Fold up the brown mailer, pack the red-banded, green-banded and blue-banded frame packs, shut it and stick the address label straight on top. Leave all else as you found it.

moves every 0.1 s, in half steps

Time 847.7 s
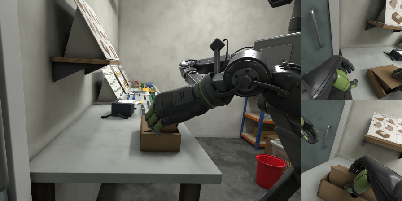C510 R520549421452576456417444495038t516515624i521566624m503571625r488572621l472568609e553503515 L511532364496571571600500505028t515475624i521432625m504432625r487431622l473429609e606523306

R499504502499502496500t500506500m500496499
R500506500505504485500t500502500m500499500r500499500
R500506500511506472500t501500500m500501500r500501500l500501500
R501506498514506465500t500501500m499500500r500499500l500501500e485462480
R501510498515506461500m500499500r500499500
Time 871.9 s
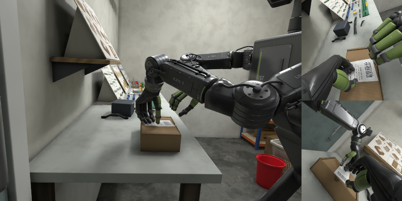C510 R530543436442580485427441466027t515526625i521568625m504567625r487568622l473569610e554494519 L507550424523597495550484415023t515472624i521433625m504434625r487432622l473431609e559519355

R485460577496516473500e548442585 L504494501r500499500
R473470582496516475500e559446583 L508482503r500501500e497496503
R462482582497514476500e568456580 L522480505e499498496
R457488585499514478500e572468574 L536486506m500503498
R455490584499514478500e570476563 L545494504m500506497
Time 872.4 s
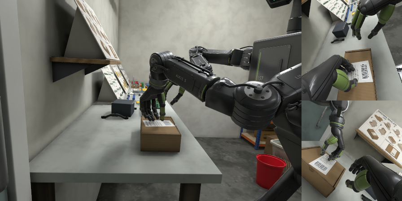C510 R522538459460591489411458479026t515526625i521568625m504567625r487568622l473569610e571482541 L512548425523597494550483415026t515472624i521433625m504429627r487433622l473431609e560519354

R455490584497514478500e564478549 L544496502m500506498
R453492585496514480500e558482540 L527498501
R455494578498512480500 Lm500502500
R471494549
hold
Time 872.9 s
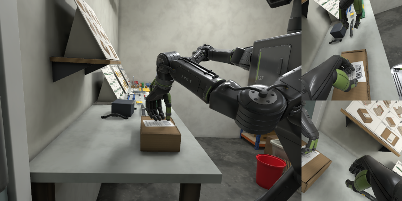C510 R512537478473596489405472488026t515526625i521568625m504567625r487568622l473569610e584478551 L516548425524597494550483415024t515472624i521433625m504434625r487433622l473431609e561521352

R503498499500502500500
hold
hold
hold
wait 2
R503498497 L501498496
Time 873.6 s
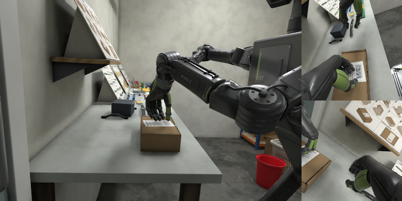C510 R512537478473596489404472489026t515526625i521568625m504567625r487568622l473569610e584478551 L516548425524597494550483415023t515472624i521433625m504434625r487433622l473431609e561521352

hold
hold
hold
L520496502
L537494508
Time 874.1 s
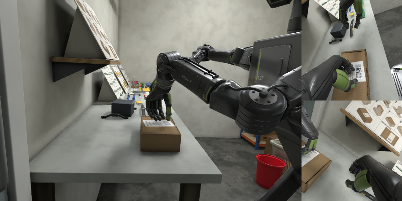C510 R512537477473596490404472489026t515526625i521568625m504567625r487568622l473569610e584478551 L517547425524597494550483415023t515472624i521433625m504434625r487433622l473431609e562521351

R503498499 L544494508
L538496506
L526502504
L515510505
L509514503
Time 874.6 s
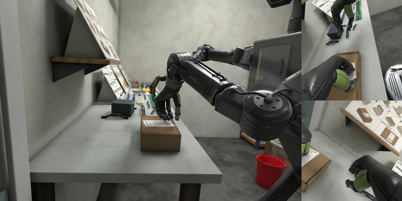C510 R512537478473596490405472489026t515526625i521568625m504567625r487568622l473569610e584478551 L525548427523597494550483415023t515472624i521433625m504434625r487433622l473431609e564524350

L506514502
hold
hold
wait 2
L503500499
hold
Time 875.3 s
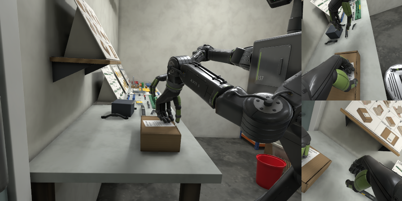C510 R512537477473596490404472489026t515526625i521568625m504567625r487568622l473569610e584478551 L526550428524597494550483415023t515472624i521433625m504434625r487433622l473431609e564525350

hold
L501500496
hold
L501500496500502500500
L503500492500506500500r500500499
L503500491500508500500
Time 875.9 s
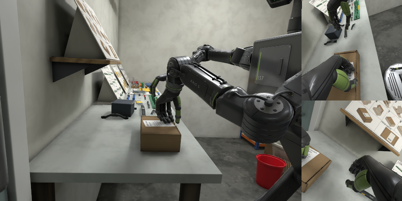C510 R512537478473596490405472489026t515526625i521568625m504567625r487568622l473569610e584478551 L526551427523597493548483414023t515472624i521433625m504434625r487433621l473431609e564525349

L504500489500508500500
L504500489500510500500m500499500
L503500491500510500500
L501498490500508500500
L501498490500508500500
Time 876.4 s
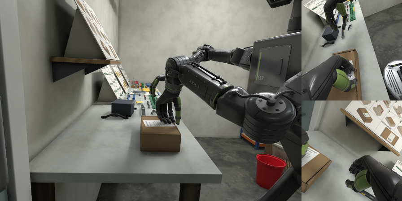C510 R512537477473596490404472489026t515526625i521568625m504567625r487568622l473569610e584478551 L526551425523597492540483410024t515472624i521433625m504434625r487433621l473431609e564524348

L503500491500508500500
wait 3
L503500499
L503502499m500499501
L503504499
L503506499
hold
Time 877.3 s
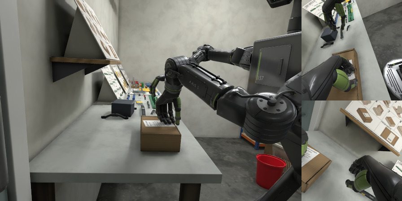C510 R512537478473596490405472489026t515526625i521568625m504567625r487568622l473569610e584478551 L526551424522597491538483409023t515472624i521433625m504435624r487434621l473431609e565524348

Lm500498502r500500501
L502506494499502497500
L503506491499506497500m500497502r500499501
L504506489499508497500
L503508486498508499500
L503508484498508499500
